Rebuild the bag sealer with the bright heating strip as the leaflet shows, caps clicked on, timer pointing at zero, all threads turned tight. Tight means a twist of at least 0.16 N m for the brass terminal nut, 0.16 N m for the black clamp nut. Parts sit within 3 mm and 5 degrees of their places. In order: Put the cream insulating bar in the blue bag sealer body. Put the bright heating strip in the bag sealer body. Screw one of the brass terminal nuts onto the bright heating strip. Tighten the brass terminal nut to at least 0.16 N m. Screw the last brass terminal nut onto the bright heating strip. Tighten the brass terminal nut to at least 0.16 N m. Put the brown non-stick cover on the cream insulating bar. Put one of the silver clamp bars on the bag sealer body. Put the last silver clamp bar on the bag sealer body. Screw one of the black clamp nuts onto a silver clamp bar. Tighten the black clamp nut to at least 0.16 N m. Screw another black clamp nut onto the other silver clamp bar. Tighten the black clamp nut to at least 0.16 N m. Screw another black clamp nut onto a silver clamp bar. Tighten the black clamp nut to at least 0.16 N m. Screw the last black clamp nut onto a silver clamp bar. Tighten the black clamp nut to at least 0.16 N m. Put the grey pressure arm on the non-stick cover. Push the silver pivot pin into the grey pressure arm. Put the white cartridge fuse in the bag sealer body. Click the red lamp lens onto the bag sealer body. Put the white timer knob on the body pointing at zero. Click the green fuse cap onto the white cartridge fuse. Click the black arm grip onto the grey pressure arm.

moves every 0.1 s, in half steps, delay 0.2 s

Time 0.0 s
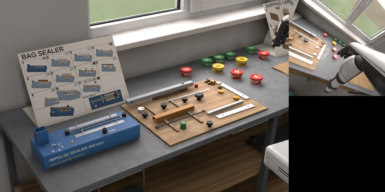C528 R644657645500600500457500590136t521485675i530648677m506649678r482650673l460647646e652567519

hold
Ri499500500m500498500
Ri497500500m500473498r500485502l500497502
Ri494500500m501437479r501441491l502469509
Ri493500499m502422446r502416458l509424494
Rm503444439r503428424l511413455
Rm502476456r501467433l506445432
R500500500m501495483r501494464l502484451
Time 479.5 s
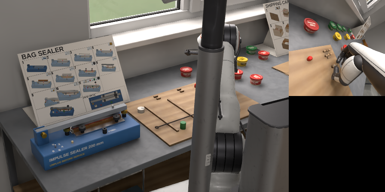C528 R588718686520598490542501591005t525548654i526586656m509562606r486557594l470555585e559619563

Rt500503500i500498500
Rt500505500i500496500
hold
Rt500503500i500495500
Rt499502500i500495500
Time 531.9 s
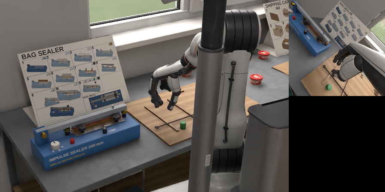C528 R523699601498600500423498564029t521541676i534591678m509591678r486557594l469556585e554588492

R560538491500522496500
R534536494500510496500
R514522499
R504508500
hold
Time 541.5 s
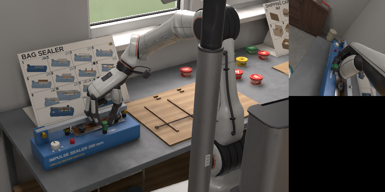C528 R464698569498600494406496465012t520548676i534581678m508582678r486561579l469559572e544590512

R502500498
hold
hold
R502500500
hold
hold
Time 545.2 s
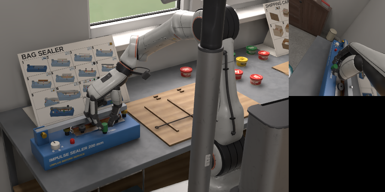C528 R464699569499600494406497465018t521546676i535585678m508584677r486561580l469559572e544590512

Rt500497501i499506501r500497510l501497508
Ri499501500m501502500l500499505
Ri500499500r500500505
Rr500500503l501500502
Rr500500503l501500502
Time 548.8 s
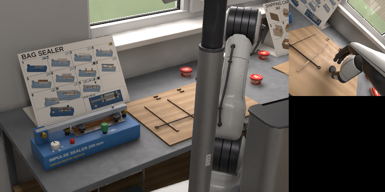C528 R569707644499600499435500576044t521534677i534599678m509599678r486557594l470555585e567598535

hold
hold
hold
hold
R496498498
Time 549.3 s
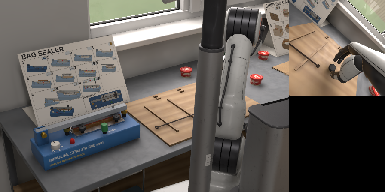C528 R569707644500600500435500576044t521534677i534599678m509599678r486557594l470555585e567597534

hold
hold
hold
R500514496
R502530496
R502536498
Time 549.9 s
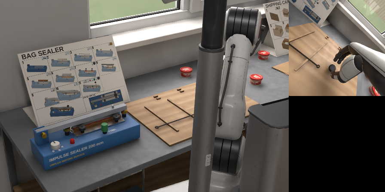C528 R569707644500600500435500576044t521534677i534599678m509599678r486557594l470555585e567597535

R502528500
R500516498
hold
hold
Rt500505500i500497500m500498500
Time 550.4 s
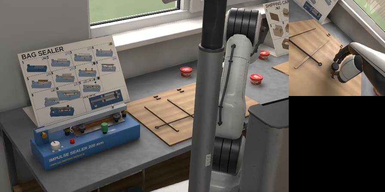C528 R569715644500600499435500576044t521534677i534599678m509599678r486557594l470555585e568599537

Rt500507500i500495500m500496500
Rt500507500i500495500m500496500
Rt500506500i500495500m500496500
Rt500505500i500495500m500496500
Rt500499500i500499500m500496501
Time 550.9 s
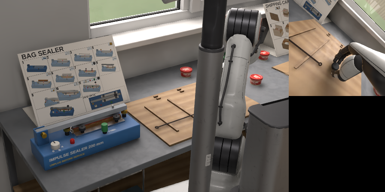C528 R569715644500600500435500576032t521541677i534593678m509594678r486557594l470555585e568599537

Rt501502499i500498499m499500500
Rt501509498i499496499m500498499r500500499l500500499
Rt502516496i499493498m500496498r500500496l501500496
hold
R498496498t501513497i499492498m500495498r500500496l501501496
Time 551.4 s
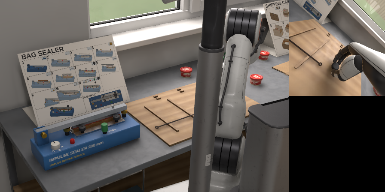C528 R569715644500600500435500576029t521543677i534593678m509593678r486557592l470555583e568599537

R498480498m500494498r500500496l501501496
R500462498r500500496
R500456500t501514496r500501496l500501497
R500462500r499501496l500501497
R500476500r499501496l500501497
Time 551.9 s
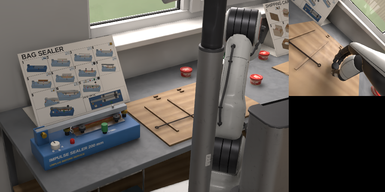C528 R569708644500600500435500576028t521543677i534592678m509593678r487557585l470557577e567597535

Rr499501496l500501497
hold
Rr500502498l500501498
R496498496
R479494487500502500500
R459488476r499502499l500501499
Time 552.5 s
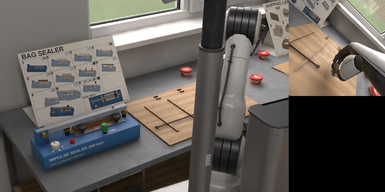C528 R569706644500600500435500576028t521543677i534592678m509593678r486559580l469559573e566597534

R434480463502504500500
R418476454502506500500t502516496i498491498m499493497
R407472448t502517495i498490497m499492497r500501499
R407474448500504500500
R407474448500504500500
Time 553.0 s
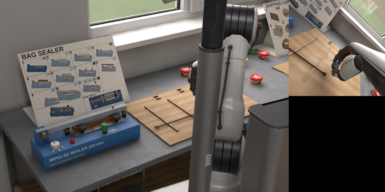C528 R553702636500600500438500578028t521543677i534592678m509593677r485560580l469560572e559591520

R405474447500504502500
R409474448498504502500
R407474450498504502500
R405474451500504502500
R405474449500504502500
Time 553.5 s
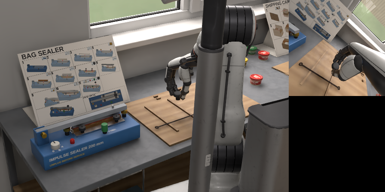C528 R528695622500600500442500581028t521543676i534592678m508592677r486561579l469560572e554588503

R407474448500504502500
R405472449500504502500
R405474449498504502500
R405474449498504502500
R407474448498504502500
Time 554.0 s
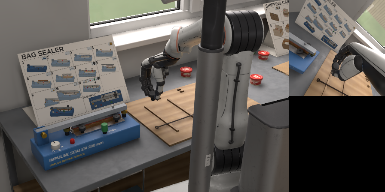C528 R499688607501600501446500584028t521543676i534592678m508592677r486561579l469560572e556588491

R405474449500504502500
R407476450500504502500
R416482454498504502500
R440500467
R463514480498502502500
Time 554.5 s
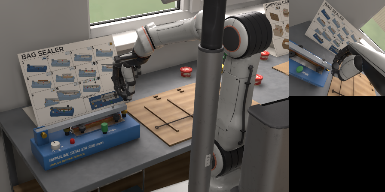C528 R475682594501600502449499586028t521543676i534592678m508592677r486561579l469560572e558588491

R486516491
hold
hold
hold
R502498500500500502500
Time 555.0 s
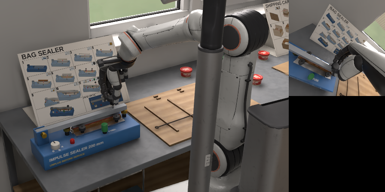C528 R470684591501600501450500587028t521543676i534592678m508592677r486561579l469560572e557588493

hold
R502502500
R502504502
R502502502498500502500
R502500500
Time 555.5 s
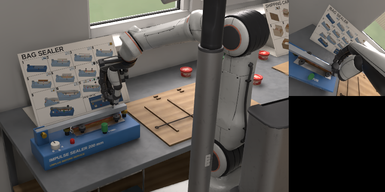C528 R470685591500600501450499587028t521543676i534592678m508592677r486561579l469560572e557588493

R502502500500500500500
R502504500
R502506500
R502506500
hold
